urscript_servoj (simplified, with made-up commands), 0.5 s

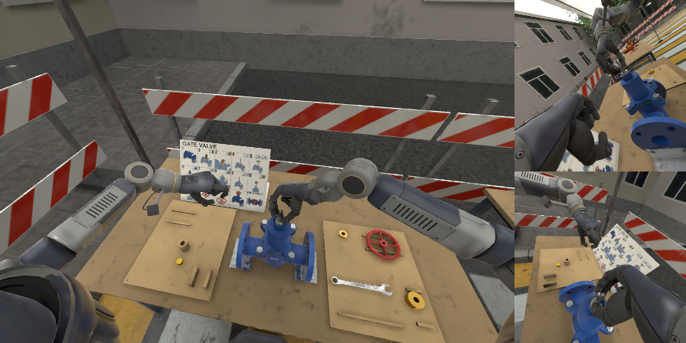R joints 40 75 -88 102 87 -55 15, 427 1 1036, -27 23 -94, 65 76 0, 17, tips 15 32 123, 23 64 124, 6 65 124, -10 40 66, -21 39 59. L joints 75 60 -88 87 120 -60 -74, 479 201 997, 17 -42 -89, -33 83 -45, 13, tips 18 -27 107, 17 -67 107, 6 -43 74, -10 -40 66, -22 -39 59. Torso joints 651. Base. Camera 114 14 1515, 70 12 -70, 17 -99 0
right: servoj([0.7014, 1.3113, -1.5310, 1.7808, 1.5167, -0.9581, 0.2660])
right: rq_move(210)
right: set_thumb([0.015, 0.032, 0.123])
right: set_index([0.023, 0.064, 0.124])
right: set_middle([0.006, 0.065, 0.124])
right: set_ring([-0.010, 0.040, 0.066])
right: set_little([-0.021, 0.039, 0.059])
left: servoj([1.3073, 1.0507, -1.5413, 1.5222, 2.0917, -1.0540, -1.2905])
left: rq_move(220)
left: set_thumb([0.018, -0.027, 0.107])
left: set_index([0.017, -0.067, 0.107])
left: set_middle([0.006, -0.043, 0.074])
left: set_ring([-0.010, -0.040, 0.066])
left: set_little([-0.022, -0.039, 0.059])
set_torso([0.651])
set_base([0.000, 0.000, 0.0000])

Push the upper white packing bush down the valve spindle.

right: servoj([0.6299, 1.4243, -1.5904, 1.9161, 1.1965, -0.9865, 0.5117])
right: rq_move(187)
right: set_thumb([0.015, 0.026, 0.124])
right: set_index([0.024, 0.066, 0.126])
right: set_middle([0.006, 0.066, 0.126])
right: set_little([-0.021, 0.039, 0.060])
left: servoj([1.3074, 1.0509, -1.5417, 1.5231, 2.0912, -1.0533, -1.2897])
left: rq_move(219)
left: set_ring([-0.010, -0.040, 0.065])
set_base([0.000, 0.000, 0.0002])
